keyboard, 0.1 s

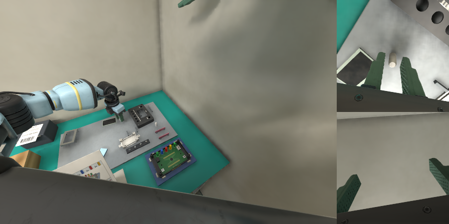R 26 -43 506, -45 33 83, 30 93 -21, 110. L -298 522 457, -1 100 0, 83 0 -56, 26. Base. Camera 1418, 0 71 70, 100 0 0

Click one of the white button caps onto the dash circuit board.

L> x26
